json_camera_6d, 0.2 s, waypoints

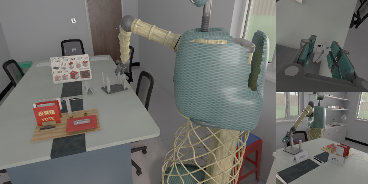R -204 -202 2004, -36 35 87, 87 -22 45, 41. Base. Camera 780, -3 -91 -41
{"arm": {"position": [-0.204, -0.202, 2.004], "rotation": [-0.343, -0.913, 0.221, 0.867, -0.217, 0.449], "gripper": 0.041}, "base": [0.000, 0.000, 0.000]}

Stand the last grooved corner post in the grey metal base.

{"arm": {"position": [-0.198, -0.224, 1.977], "rotation": [-0.343, -0.913, 0.220, 0.867, -0.218, 0.449], "gripper": 0.041}, "base": [0.000, 0.000, 0.000]}
